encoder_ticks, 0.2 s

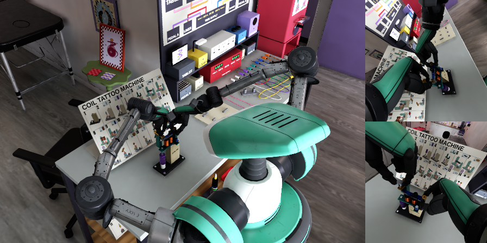R joints -14 132 15 128 87 -17 76, 467 -150 1060, 2 44 -90, 100 4 3, 3, tips 18 33 125, 20 58 126, 7 45 63, -10 43 56, -22 42 51. L joints 101 27 -80 96 98 -63 -1, 464 -73 1111, 0 -3 -100, -33 94 -3, 5, tips 15 -32 125, 16 -60 126, 6 -46 70, -10 -42 62, -21 -41 56. Torso joints 277. Base. Camera -223 566 1950, 51 -56 -65, -74 -67 0
1886,3553,2219,3506,3040,1852,2914,3,18,33,125,20,58,126,7,45,63,-10,43,56,-22,42,51,3202,2356,1134,3140,3163,1329,2042,5,15,-32,125,16,-60,126,6,-46,70,-10,-42,62,-21,-41,56,277,0,0,2048

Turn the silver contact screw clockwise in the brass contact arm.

1886,3555,2222,3508,3038,1854,2917,0,19,56,116,20,35,115,7,45,62,-10,43,56,-21,41,51,3202,2358,1134,3142,3163,1330,2042,10,15,-29,125,15,-63,126,6,-45,69,-10,-42,62,-21,-41,55,277,0,0,2048
